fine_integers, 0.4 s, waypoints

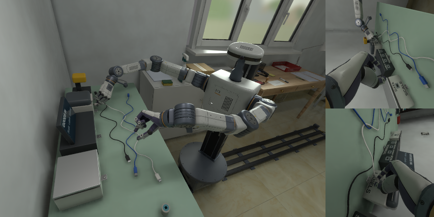R 691 -530 53, 60 -34 -73, 46 89 -4, 4, tips 16 33 125, 16 59 126, 6 45 62, -10 43 56, -22 42 51. L 749 -90 169, 64 -30 -71, 42 91 0, 17, tips 15 -25 124, 15 -69 125, 6 -44 74, -10 -40 66, -22 -39 59. Base. Camera 1059 264 638, -64 -51 -58, -68 73 11
69059,-52970,5282,5562,23350,-2699,414,1563,3290,12475,1557,5916,12596,645,4491,6220,-1013,4281,5588,-2210,4197,5072,74940,-8971,16906,5081,23106,-2175,1679,1496,-2461,12412,1538,-6910,12544,617,-4369,7435,-994,-4009,6578,-2171,-3889,5928,0,0,0

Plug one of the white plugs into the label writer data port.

69751,-53418,5082,5544,23364,-2686,0,1504,4556,12026,1758,4617,12146,634,4496,6295,-982,4352,5523,-2174,4196,5064,74816,-9058,17011,5083,23102,-2174,1660,1482,-2473,12412,1496,-6879,12546,584,-4376,7360,-1008,-4060,6603,-2106,-3883,5979,1,7,2
